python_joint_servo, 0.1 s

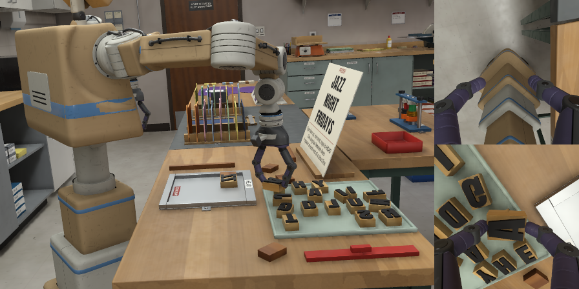R joints 106 75 -117 110 -76 -2 20, 307 -474 77, 1 -1 -100, -24 97 -2, 45, tips 0 -32 146, 0 30 146. L joints 115 46 -122 131 -69 3 -53, 299 298 117, 0 1 -100, 71 -70 0, 56, tips 0 37 146, 0 -36 147. Torso joints 503. Base. Camera -464 -1304 467, 57 79 -25, 80 -59 -6
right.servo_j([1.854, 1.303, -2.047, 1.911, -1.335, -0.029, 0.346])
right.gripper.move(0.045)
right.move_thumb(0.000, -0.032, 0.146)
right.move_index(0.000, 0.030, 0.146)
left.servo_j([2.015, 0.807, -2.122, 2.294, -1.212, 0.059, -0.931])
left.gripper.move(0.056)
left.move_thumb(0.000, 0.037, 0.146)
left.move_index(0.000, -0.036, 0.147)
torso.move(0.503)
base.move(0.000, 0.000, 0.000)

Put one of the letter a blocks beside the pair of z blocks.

right.servo_j([1.805, 1.176, -2.017, 2.063, -1.314, -0.048, 0.381])
right.gripper.move(0.031)
right.move_thumb(0.000, -0.020, 0.143)
right.move_index(0.000, 0.013, 0.142)
left.servo_j([2.016, 0.809, -2.122, 2.295, -1.212, 0.059, -0.931])
left.move_thumb(0.000, 0.036, 0.146)
